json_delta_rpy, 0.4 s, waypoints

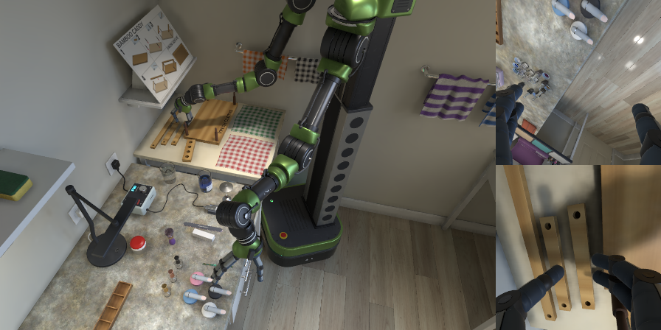R 642 -324 70, 20 -10 -97, -86 46 -23, 33, tips 0 -26 145, 12 24 147, -12 24 146. L 532 686 245, 33 34 -88, -94 6 -33, 126, tips 0 75 145, 12 -74 147, -12 -74 147. Base. Camera 603 1122 1219, -15 -67 -73, -98 22 0

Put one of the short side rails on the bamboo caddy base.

{"right": {"position": {"x": 11.3, "y": -4.4, "z": -44.3}, "rotation": {"roll": 4.8, "pitch": 9.6, "yaw": 2.4}, "thumb": {"thumb_x": 0.0, "thumb_y": -0.1, "thumb_z": 0.0}, "index": {"index_x": 0.0, "index_y": -0.7, "index_z": -0.1}, "middle": {"middle_x": 0.0, "middle_y": 0.1, "middle_z": -0.1}}, "left": {"position": {"x": 0.1, "y": 0.0, "z": 0.5}}, "base": {"forward": -0.1, "left": -0.1, "turn_left": 0.0}}
